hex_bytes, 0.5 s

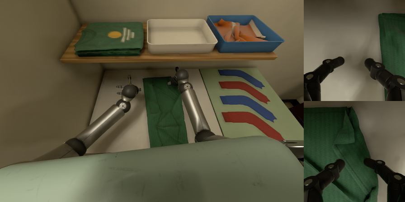R 180 651 551, 3 87 49, 99 -8 9, 31, tips 0 -25 145, 23 103 129, 0 24 147, -23 97 134. L -143 623 474, -11 76 65, 99 7 9, 34, tips 0 27 145, 23 -103 129, 0 -25 146, -23 -102 129. Base. Head -6 59. Camera 1486, 0 86 52, 100 0 0

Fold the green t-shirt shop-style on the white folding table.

98E8388F57ED89C897BF18008008008008008008008008008008287E69988ADA028B0963775BA6800800800800800800800800800800800800800800800800800
